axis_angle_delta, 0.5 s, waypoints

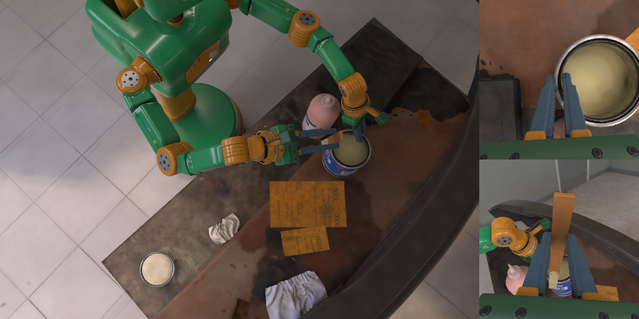R 529 4 374, 55 77 -32, 75 -63 -22, 21. L 577 168 116, 41 2 -91, 7 -100 1, 9. Camera 562 -331 1223, -18 19 -97, 75 66 -1

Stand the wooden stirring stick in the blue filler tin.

right position: 2.8 5.8 1.5; rotation: -0.15 -0.74 0.66 18.0; gripper: 0.0
left position: 0.0 0.0 -0.2; rotation: -0.55 0.76 0.35 0.4; gripper: 0.8
